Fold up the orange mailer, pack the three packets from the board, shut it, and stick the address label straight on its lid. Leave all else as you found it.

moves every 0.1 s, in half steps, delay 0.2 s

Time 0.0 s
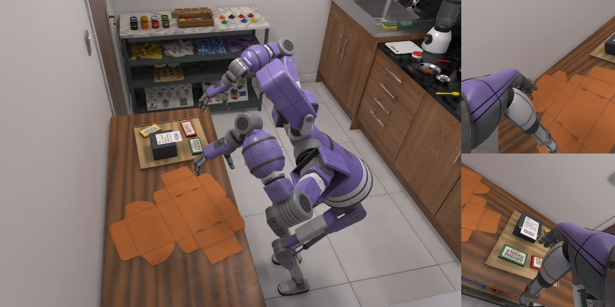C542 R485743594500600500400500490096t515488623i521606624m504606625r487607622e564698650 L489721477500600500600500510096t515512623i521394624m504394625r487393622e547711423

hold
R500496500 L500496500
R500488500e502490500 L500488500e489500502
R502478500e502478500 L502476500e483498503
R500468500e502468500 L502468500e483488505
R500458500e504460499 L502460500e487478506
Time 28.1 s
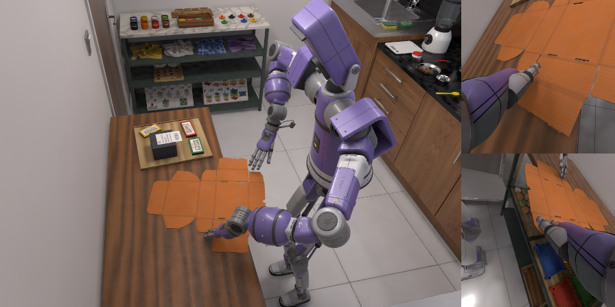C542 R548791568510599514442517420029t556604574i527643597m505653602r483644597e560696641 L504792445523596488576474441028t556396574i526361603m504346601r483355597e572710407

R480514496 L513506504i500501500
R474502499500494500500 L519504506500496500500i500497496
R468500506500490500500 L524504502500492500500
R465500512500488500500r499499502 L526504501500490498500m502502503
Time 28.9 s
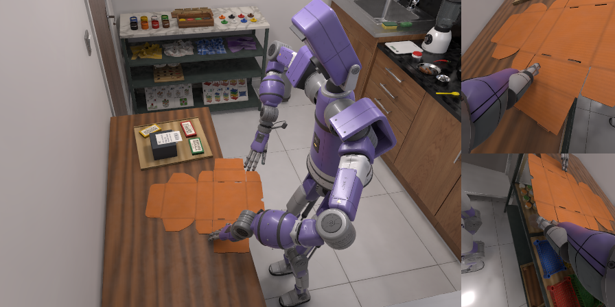C542 R541798572509598515448518417029t556604574i526643598m505653602r483644599e559697641 L509794446526596494580475445030t556396574i526359600m503344599r483355597e576710405

R468500510500488500500r499501499 L526502501500488498500m502503504
R466500510500486500500i501502498r499501499 L528502501498486498500m502504505
R466500508500486500500 L526502503498488498500
R475498504r499499501 L516504503500492498500m502505505
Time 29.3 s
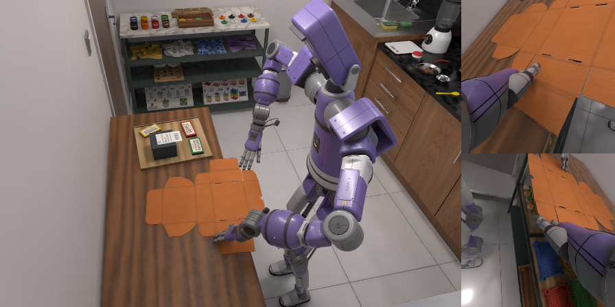C542 R534798575508598516456518412029t556604574i526643597m505653602r483644598e557696641 L514794446526596496585475453029t556396574i526360601m504345600r483355597e581709403

Ri501501499r499498501 L508504501i500501500m502505505
Li501498497m503505506
R500500500r499501497
Ri501502497r500503497
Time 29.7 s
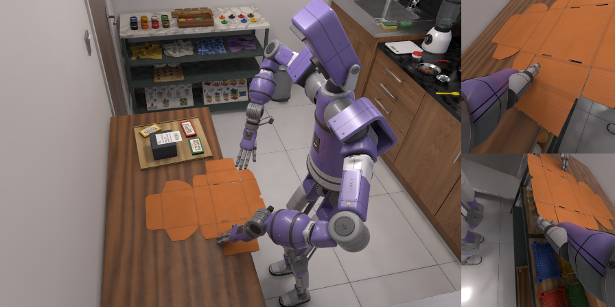C542 R528798576507598517463518409029t556604574i526643597m505653602r483643600e556696640 L518794447526597499589476460029t556396574i526360601m504346601r483355597e584709402

Rr500501500 Li500496495
R504490501 L498490500
R508476503500502500500r499501498 L493472495496504499500i500497496
R509462494498504502500 L481466492495506507500i500501500
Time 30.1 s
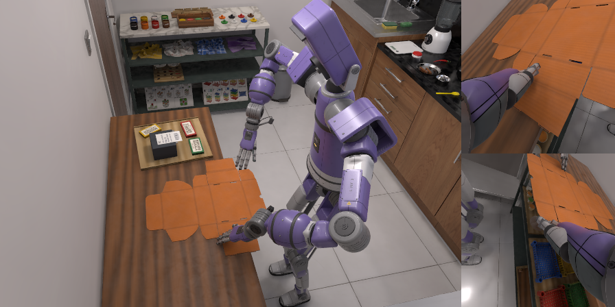C542 R528798576507598517462518409029t556604574i527644597m505653602r483644598e556696640 L518794446526597499589476460029t556396574i527360601m504346602r483355597e584709402

R507456473493506503500i500500501r500502498 L469480490494508519500i500497496m500499499
R505468448491506504500i499499502r500501500 L461502489501510527500m498497496
R503490427489506504500 L459520482509512528500m498497496
R501508415487506506500i500499500 L453530479515512527500
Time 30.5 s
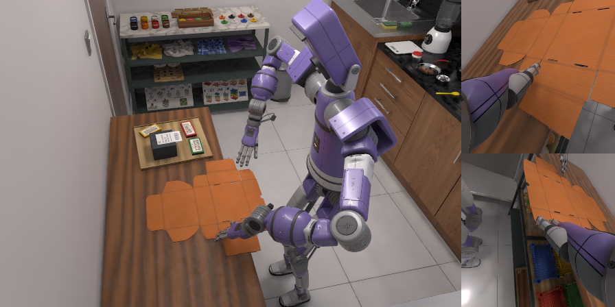C542 R530791574506599514460516410030t556604574i528645595m505653602r482645597e558692641 L514789445520598495589480458026t556396574i526361602m506350606r483355597e584707401

R502512413487506506500r500501498e466558475 L447534478517514528500i500501500
R501510417487506506500i500499500 L445532478517512528500i501498497
R500510421488506508500i500500501 L445530478515512527500i501497496
R504514421488506508500i500500501r500501498 L442528481515512527500e500580543
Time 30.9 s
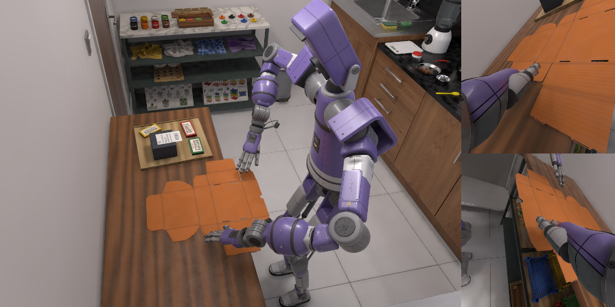C542 R530791557503600506455506411029t556604574i527643596m505653602r482645597e553701638 L504794442500600503586502449028t556396574i526360601m505347602r483355597e584710402

R507522420486506508500r500501498 L444532484515512527500e497598560
R509526418486506508500 L445538488517512528500e481592572
R513532417486506508500 L442546497517510528500i500497496
R509532430489504506500 L450544507514506525500
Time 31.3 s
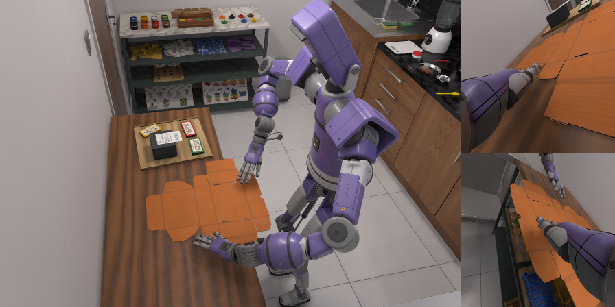C542 R530793540498600497451496413029t556604574i527643597m505653602r482643600e550715631 L491800438482597516579524444028t556396574i527360601m504347602r483355597e582724410

R506534458493502505500r500503497 L470528509507502516500
R502534488
R502534500r500503496 Li500501500
R502528500r500502497 Li500497496
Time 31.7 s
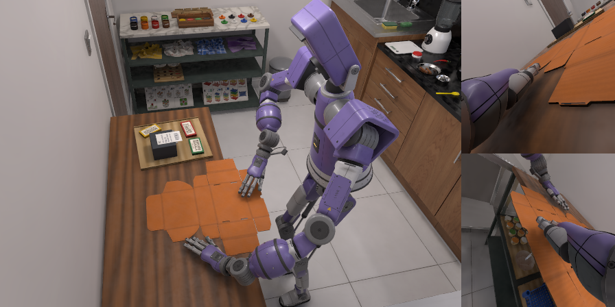C542 R532800526493599490449488415029t556604574i527643597m505653602r483643600e551729622 L481808439468591528571542443028t556396574i526359601m504347602r483355597e572737426

R502518502r500500499
R500510502m500499502
Rm500499502r500498502
hold
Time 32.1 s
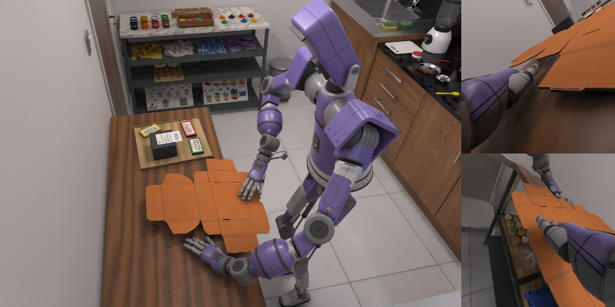C542 R532806526492599489449486415030t556604574i527643597m504655600r482646596e553731621 L481808439468591527571542443028t556396574i526360601m504347602r483355597e572737426

R500502500m500497504 L497500504i500501500
L486500512500502500500i501497496
Rr500498503 L476500522500506500500
Rr500498503 L471500527500506500500
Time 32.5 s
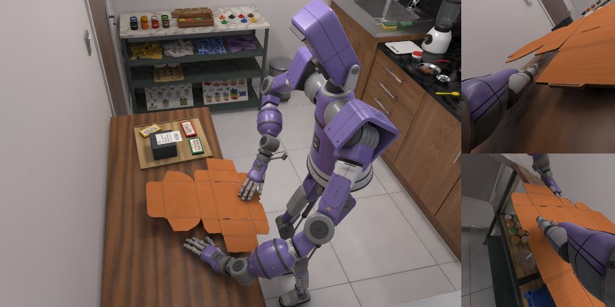C542 R532806526492599488449486415030t556604574i527643597m505655600r482646596e553732621 L481808439468591527571542443028t556396574i526360601m504347602r483355597e572737426

Rm500499502 L470500529500506500500
L474500530500506500500
Rm499499501 L476500530500506500500i500501500
Rm499498502r500499501 L474500530500506500500i500497496
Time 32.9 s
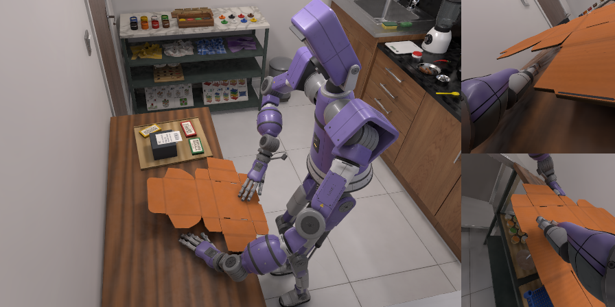C542 R532806526492599488449486415029t556604574i527643597m505654602r483645597e553732621 L476808444469591528569542441029t556396574i527359600m504347602r483355597e565737431

L477500528500506500500i500497496
Rm500499500 L487500518
L497500506
Rm500500499
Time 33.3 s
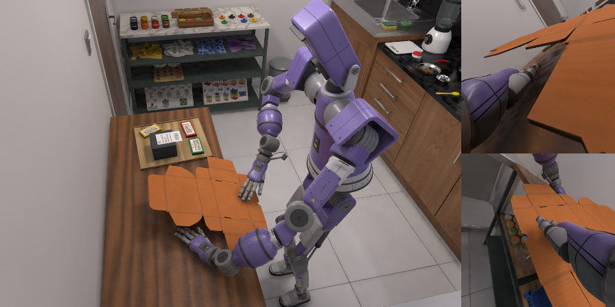C542 R532806526492599488449486415028t556604574i527643597m504652604r482645598e553732621 L471808450470591530566542438028t556396574i526360601m504347602r483355597e557735437

Rm500501498
R500500502500500498500m500501497r500500499
R498494500m500501497
R493486495498500500500m500502496
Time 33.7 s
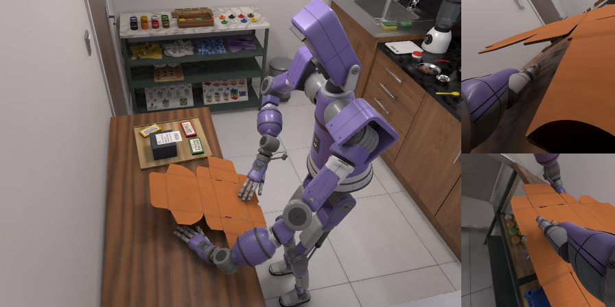C542 R532806526492599489449486415028t556604574i527643597m504651605r483644598e553732621 L470808451470591530566542437028t556396574i526360601m504347602r483355597e557735437

R482480489495498503500m499503494r500501500
R470476484495498503500m499504493
R457474480500496500500m499504494
R450476475507496495500m500501500e440484475
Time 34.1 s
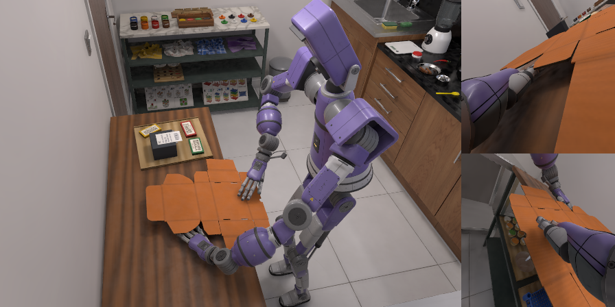C542 R531803525492599487450484415029t556604574i527643597m505652604r482645597e552731621 L470808451470591530566542437028t556396574i526360601m504347602r483355597e557735437

R444478471511498494500m500498503e431482465
R444482473511498494500r500500499
R453496477509498494500
R468512486507500495500r500500499 Lm500499500
